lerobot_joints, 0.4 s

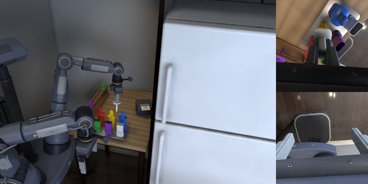R joints -10 14 19 79 -22 97 28, 418 -155 331, 0 0 -100, 0 -100 0, 110. L joints 32 5 4 89 -15 79 3, 356 446 221, -2 -7 -100, 48 -87 5, 11. Torso joints 495. Base. Camera 743 -785 1114, -17 82 -54, 98 22 3
{"right_j1.pos": -10.0, "right_j2.pos": 14.3, "right_j3.pos": 18.8, "right_j4.pos": 79.2, "right_j5.pos": -22.3, "right_j6.pos": 96.9, "right_j7.pos": 27.7, "right_grip.pos": 100, "left_j1.pos": 31.8, "left_j2.pos": 4.9, "left_j3.pos": 3.7, "left_j4.pos": 89.5, "left_j5.pos": -15.5, "left_j6.pos": 79.3, "left_j7.pos": 3.1, "left_grip.pos": 10, "t1.pos": 494.6, "forward.pos": 0.0, "left.pos": 0.0, "turn_left.pos": 0.0}

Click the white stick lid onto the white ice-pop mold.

{"right_j1.pos": -10.0, "right_j2.pos": 14.3, "right_j3.pos": 18.8, "right_j4.pos": 79.2, "right_j5.pos": -22.3, "right_j6.pos": 96.9, "right_j7.pos": 27.7, "right_grip.pos": 100, "left_j1.pos": 22.3, "left_j2.pos": 6.8, "left_j3.pos": 11.4, "left_j4.pos": 95.0, "left_j5.pos": -21.4, "left_j6.pos": 75.9, "left_j7.pos": -1.3, "left_grip.pos": 6, "t1.pos": 494.6, "forward.pos": 0.0, "left.pos": 0.0, "turn_left.pos": 0.0}
